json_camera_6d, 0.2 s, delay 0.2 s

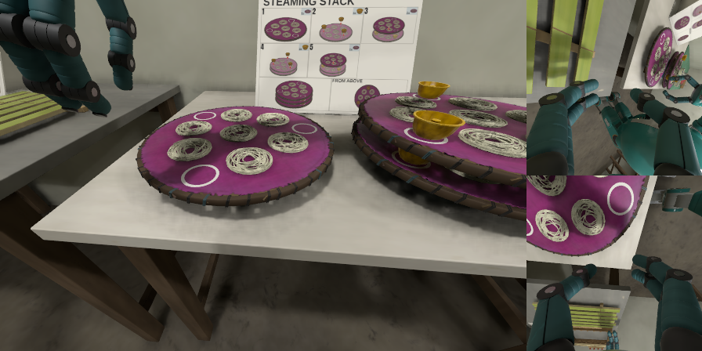R -156 -90 183, -21 76 62, 7 64 -77, 50, tips 0 -34 146, 12 33 147, -12 33 147. L -530 -96 191, 69 46 56, 69 -66 -31, 45, tips 0 31 146, 12 -30 147, -12 -30 147. Base. Head 0 38. Camera 973, 0 -79 -62
{"right": {"position": [-0.156, -0.090, 0.183], "rotation": [0.976, 0.120, 0.183, 0.065, 0.640, -0.766], "gripper": 0.050, "thumb": [0.000, -0.034, 0.146], "index": [0.012, 0.033, 0.147], "middle": [-0.012, 0.033, 0.147]}, "left": {"position": [-0.530, -0.096, 0.191], "rotation": [-0.222, -0.601, 0.768, 0.687, -0.655, -0.314], "gripper": 0.045, "thumb": [0.000, 0.031, 0.146], "index": [0.012, -0.030, 0.147], "middle": [-0.012, -0.030, 0.147]}, "base": [0.000, 0.000, 0.000], "head": [-0.002, 0.663]}

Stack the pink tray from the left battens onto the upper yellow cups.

{"right": {"position": [-0.083, -0.134, 0.248], "rotation": [0.871, -0.163, 0.464, 0.437, 0.688, -0.579], "gripper": 0.045, "thumb": [0.000, -0.032, 0.146], "index": [0.012, 0.030, 0.147], "middle": [-0.012, 0.031, 0.147]}, "left": {"position": [-0.459, -0.096, 0.196], "rotation": [-0.279, -0.592, 0.756, 0.678, -0.679, -0.281], "gripper": 0.045, "thumb": [0.000, 0.031, 0.146], "index": [0.012, -0.030, 0.147], "middle": [-0.012, -0.030, 0.147]}, "base": [0.000, 0.000, 0.000], "head": [-0.002, 0.663]}
